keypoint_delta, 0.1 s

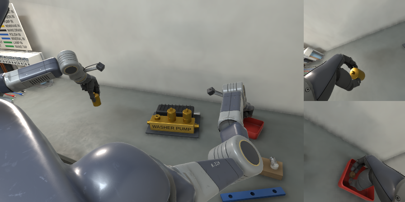R 317 563 701, 0 100 0, 68 0 73, 22, tips 14 28 125, 24 65 125, 6 66 126, -10 40 64, -22 40 57. L -308 416 783, 1 100 0, 3 0 -100, 30, tips 16 -25 124, 24 -70 125, 7 -70 125, -10 -43 56, -22 -41 51. Base. Camera 594, -6 51 86, 99 11 0

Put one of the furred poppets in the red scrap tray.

R500500500500500499500500500t500500500i500500500m500499500r500500502l500500502 L500499500500501515500501485t501484496i499508498m500506498r500500500l501500500 B500500500
